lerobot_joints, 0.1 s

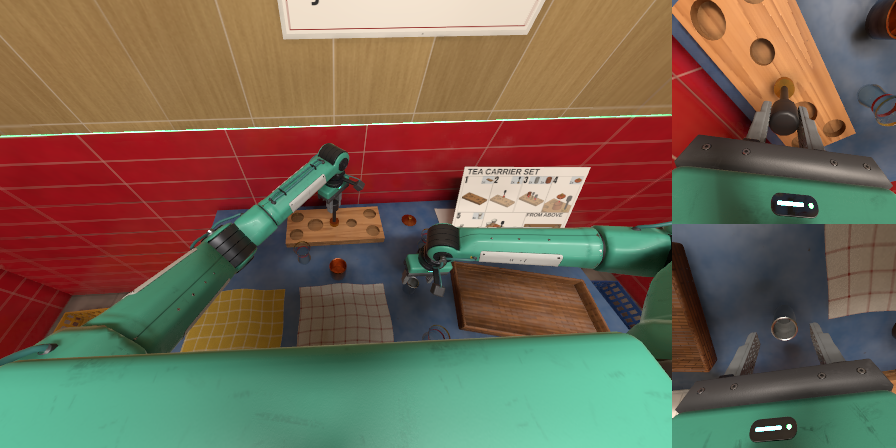R joints 68 60 -105 125 -119 70 -109, 401 -265 97, 0 1 -100, 0 100 1, 66. L joints 54 0 -53 62 40 -99 94, 677 -21 137, 1 0 -100, -75 66 -1, 33. Torso joints 827. Base. Camera 131 -5 750, 60 -2 -80, -4 -100 0
{"right_j1.pos": 68.4, "right_j2.pos": 59.9, "right_j3.pos": -104.6, "right_j4.pos": 124.6, "right_j5.pos": -119.3, "right_j6.pos": 69.6, "right_j7.pos": -108.6, "right_grip.pos": 60, "left_j1.pos": 54.3, "left_j2.pos": -0.2, "left_j3.pos": -52.5, "left_j4.pos": 61.6, "left_j5.pos": 40.4, "left_j6.pos": -98.5, "left_j7.pos": 93.6, "left_grip.pos": 30, "t1.pos": 827.5, "forward.pos": 0.0, "left.pos": 0.0, "turn_left.pos": 0.0}

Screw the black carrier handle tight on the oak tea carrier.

{"right_j1.pos": 68.3, "right_j2.pos": 59.9, "right_j3.pos": -104.6, "right_j4.pos": 124.6, "right_j5.pos": -119.4, "right_j6.pos": 69.6, "right_j7.pos": -108.5, "right_grip.pos": 60, "left_j1.pos": 55.9, "left_j2.pos": 1.3, "left_j3.pos": -56.3, "left_j4.pos": 62.3, "left_j5.pos": 44.4, "left_j6.pos": -96.9, "left_j7.pos": 69.4, "left_grip.pos": 0, "t1.pos": 827.5, "forward.pos": 0.0, "left.pos": 0.1, "turn_left.pos": 0.0}
